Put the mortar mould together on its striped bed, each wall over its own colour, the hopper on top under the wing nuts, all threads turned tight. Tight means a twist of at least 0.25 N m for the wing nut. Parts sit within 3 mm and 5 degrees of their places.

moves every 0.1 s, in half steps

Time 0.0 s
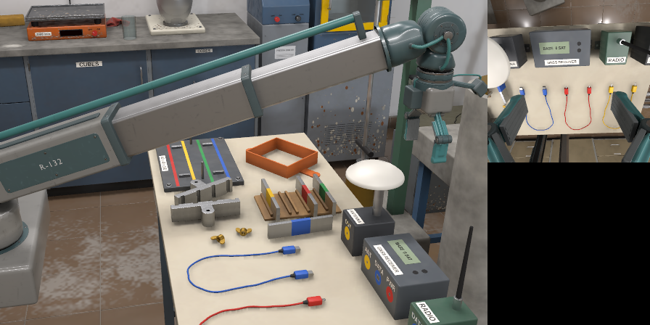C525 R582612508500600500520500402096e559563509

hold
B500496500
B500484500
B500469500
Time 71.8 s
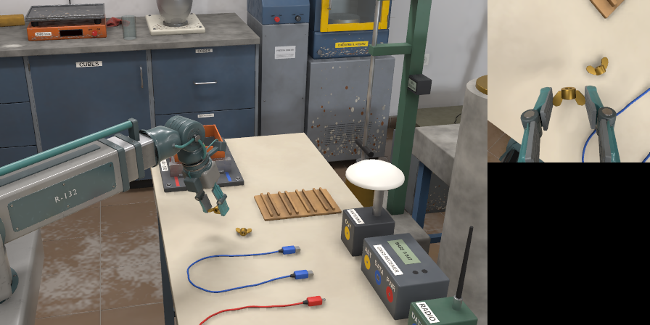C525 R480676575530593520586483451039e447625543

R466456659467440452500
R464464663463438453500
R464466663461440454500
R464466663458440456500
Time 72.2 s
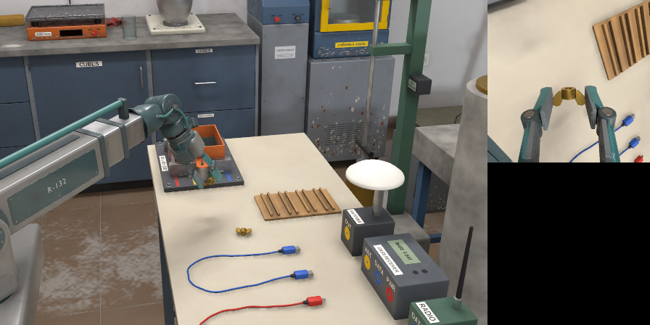C525 R475670601547587514588454488039e437623568

R464466663455442456500
R464464663452444455500
R463464664449446458500
R463464664447448459500
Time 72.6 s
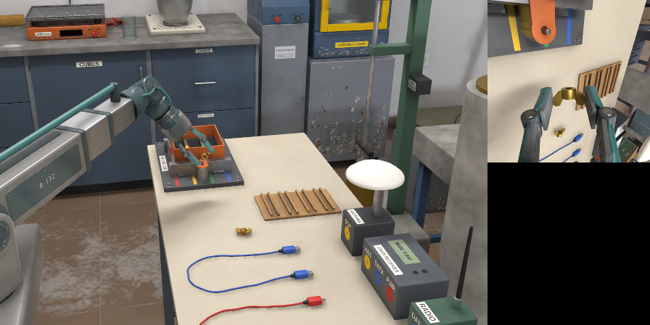C525 R470665627563577508572437529039e426622595

R464466663444452461500
R463466661441454460500
R463464661437456461500
R462464663435458462500
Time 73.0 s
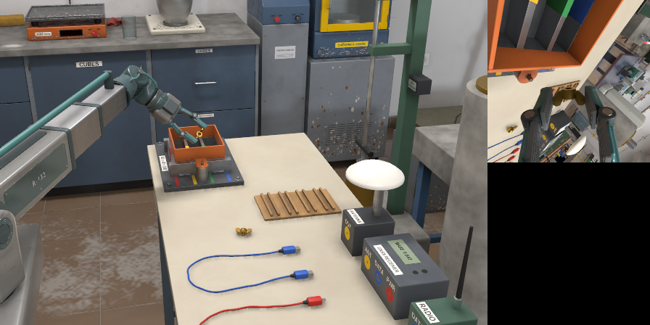C525 R464659653577564503547441565039e416624624

R463464664433460463500
R463466664432464464500
R464466663430466466500
R463468661428470467500
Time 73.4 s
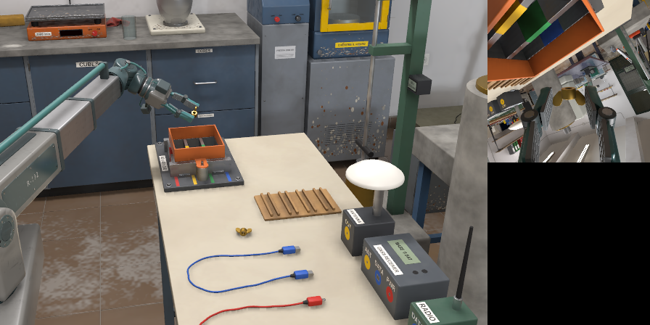C525 R459654679588548498522465591039e406626652

R464486659430472468500
R466514648432478469500
R474566610450484476500
R485608566468490486500
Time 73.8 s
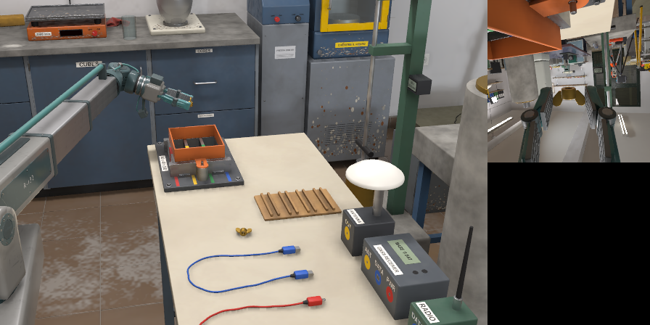C525 R454657701594533494507496600039e398635678

R493618529
R497602509
R499564503
R500532500
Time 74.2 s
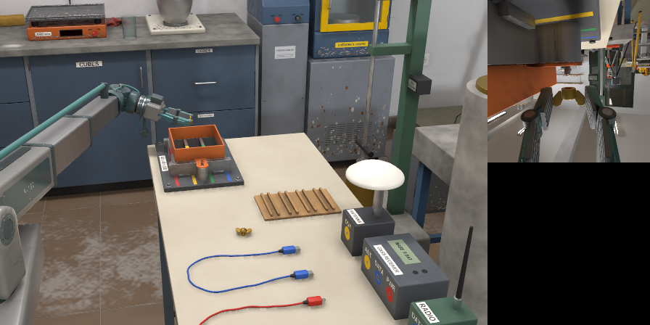C525 R453672704595531495506500600039e397652682

hold
hold
hold
R500510500498500501500
R500520500
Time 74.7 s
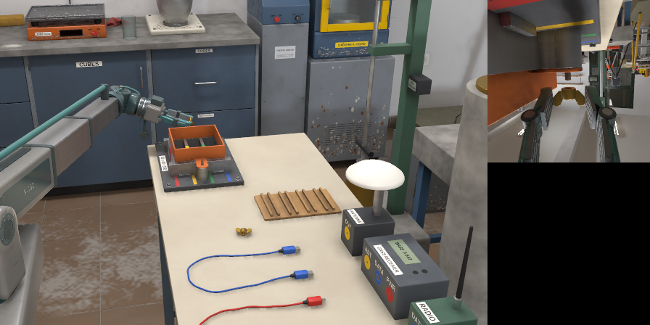C525 R453674703595531495506500600039e397653682

R500526500
R500524500
R500516500
hold
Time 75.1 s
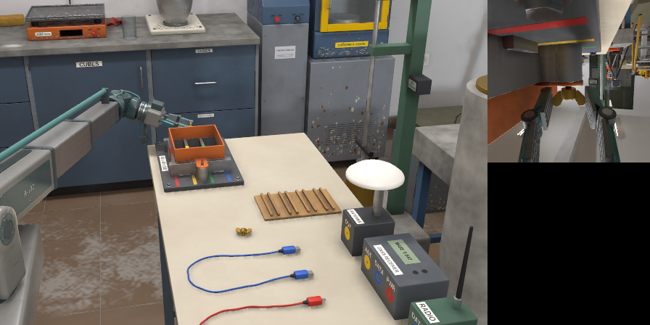C525 R454677703595531495506500600039e397656682

hold
hold
R500502500500500500512
hold
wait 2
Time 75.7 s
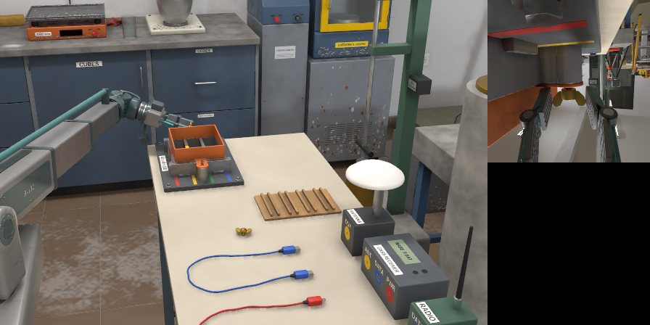C525 R453678704595531495506500600045e397657682

hold
R500500500
R498500501498500508500
R496498501500500524500
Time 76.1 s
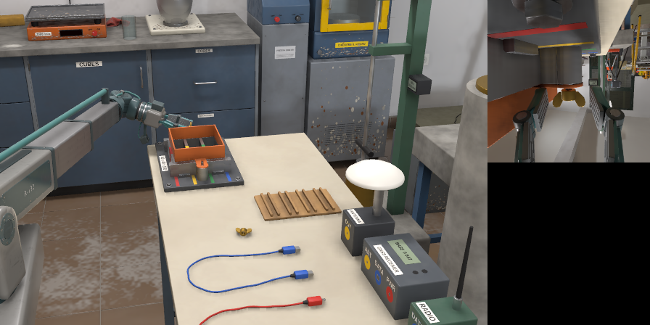C525 R453678704594533494506501600051e397656682

R491492501502500545500
R487488499504500565500
R484486501504500580500
R483488500505500589500
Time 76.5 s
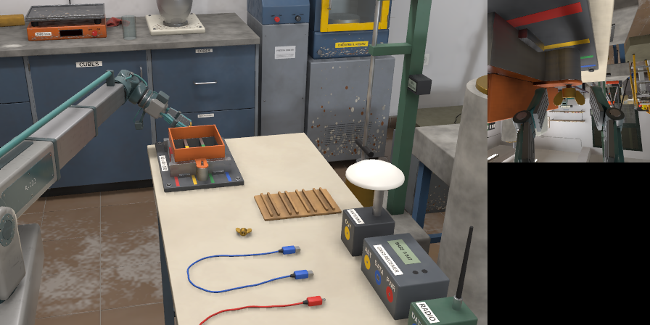C525 R451676704577563495506501600051e403642682

R486488500505500591500
R488490501506500593500
R494490502505498591500
R497490502505498591500
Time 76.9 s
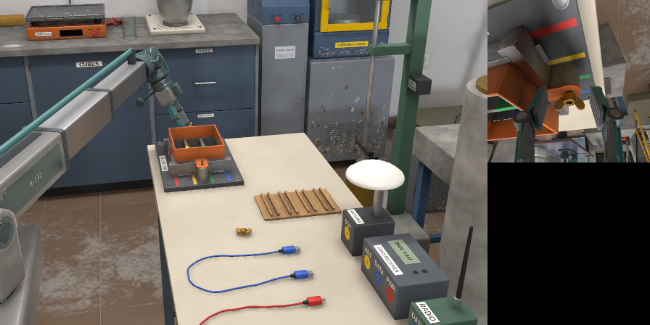C525 R450675704537593498505500600051e420624681

R498490501504498580460
R501492502504500565460
R500494500503500547460
R500498500501500526460
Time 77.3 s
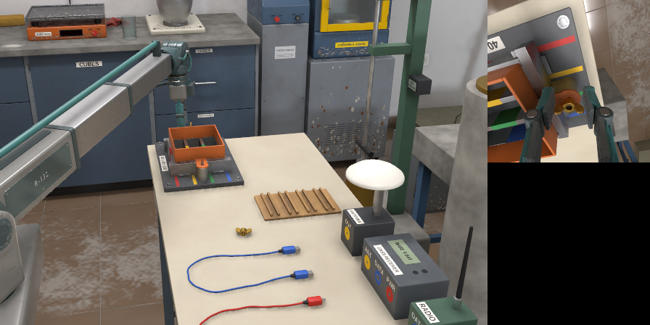C525 R450673704503600500505499600028e439618680

R500500500501500512465
R500500500
hold
hold
